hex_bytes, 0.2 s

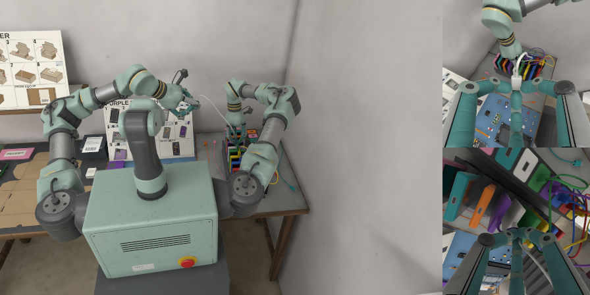R 80 812 982, 9 98 -19, 16 -20 -97, 0, tips 0 -4 145, 7 5 146, -7 6 147. L -89 576 882, 65 66 38, 72 -38 -58, 8, tips 0 16 133, 14 -8 134, -4 -2 127. Base. Camera 1002, 1 66 75, 100 -2 0

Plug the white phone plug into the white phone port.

80E7F2817800800800FFF800800800800800800800800800800800800800800800FFF800800800800800800800800800800800800
